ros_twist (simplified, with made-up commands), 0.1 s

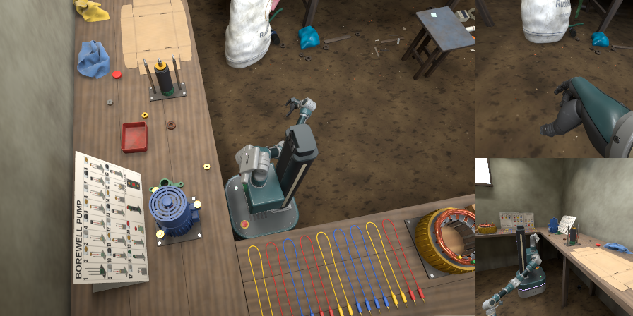R -338 -598 218, 46 -1 -89, -25 -96 -12, 53, tips 15 0 125, 15 93 126, 6 43 75, -10 40 66, -21 39 60. Base. Camera 309 526 2036, -12 -42 -90, -98 22 3

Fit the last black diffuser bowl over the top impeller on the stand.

twist: {linear: {x: 0.078, y: 0.014, z: 0.012}, angular: {x: 0.15, y: 0.15, z: 0.22}}
gripper: {position: 0.053}
thumb: {thumb_x: 0.000, thumb_y: 0.000, thumb_z: 0.000}
index: {index_x: 0.000, index_y: 0.000, index_z: 0.000}
middle: {middle_x: 0.000, middle_y: 0.000, middle_z: 0.000}
ring: {ring_x: 0.000, ring_y: 0.000, ring_z: 0.000}
little: {little_x: 0.000, little_y: 0.000, little_z: 0.000}
cmd_vel: {linear: {x: 0.000, y: 0.000}, angular: {z: 0.00}}
